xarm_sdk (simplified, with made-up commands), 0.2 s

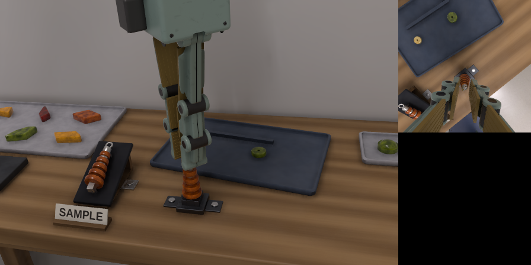R 598 -381 951, 0 0 -100, -75 -66 0, 20. Camera 129 -532 1256, 83 24 -50, 23 -97 -7
arm.set_servo_cartesian([597.9, -381.5, 951.1, -180.0, -0.1, -48.7])
arm.set_gripper_position(97)

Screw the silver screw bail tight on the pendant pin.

arm.set_servo_cartesian([597.6, -381.6, 951.1, -180.0, -0.1, -27.7])
